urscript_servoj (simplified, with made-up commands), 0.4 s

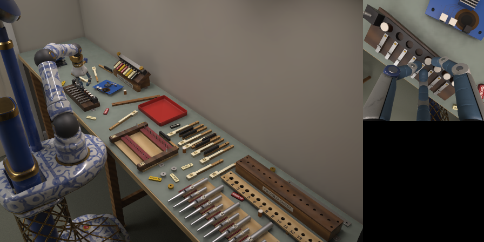R joints -85 46 -42 77 37 57 119, 351 529 96, 10 19 -98, 17 -97 -17, 16, tips 0 -12 146, 22 13 149, -9 5 147. Torso joints 518. Base. Camera -307 -1386 1153, 48 67 -57, 80 -59 -2
servoj([-1.4891, 0.8082, -0.7246, 1.3358, 0.6377, 0.9980, 2.0835])
rq_move(225)
set_thumb([0.000, -0.012, 0.146])
set_index([0.022, 0.013, 0.149])
set_middle([-0.009, 0.005, 0.147])
set_torso([0.518])
set_base([0.000, 0.000, 0.0000])

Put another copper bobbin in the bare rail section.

servoj([-1.4898, 0.7903, -0.7355, 1.3068, 0.6191, 1.0416, 2.1010])
rq_move(222)
set_index([0.025, 0.014, 0.147])
set_middle([-0.010, 0.005, 0.147])
set_base([0.000, 0.000, -0.0001])
